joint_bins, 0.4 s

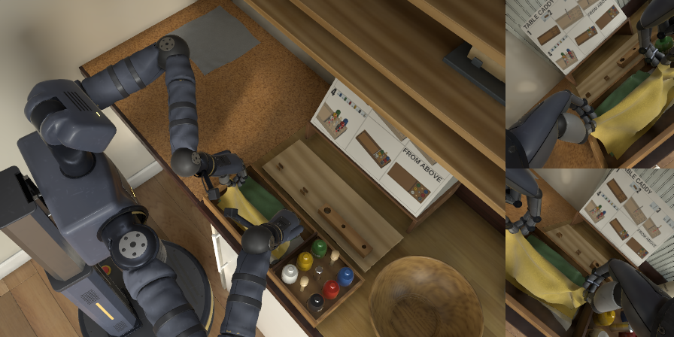R joints 93 94 -90 138 -108 57 -145, 409 -302 112, 6 4 -100, 96 27 7, 0, tips 17 43 122, 24 57 125, 6 57 124, -10 43 56, -22 42 51. L joints 103 -2 -96 117 62 -96 117, 385 -110 112, 6 -3 -100, -100 4 -7, 0, tips 17 -44 121, 24 -59 125, 6 -56 124, -10 -43 56, -22 -42 51. Torso joints 695. Base. Camera 67 -691 1332, 27 42 -87, 84 -55 0

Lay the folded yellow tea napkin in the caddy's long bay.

115 118 116 117 99 104 140 0 128 128 128 128 128 128 128 128 128 128 128 128 128 128 128 118 131 112 123 104 137 127 0 128 128 128 128 128 128 128 128 128 128 128 128 128 128 128 129 128 128 128
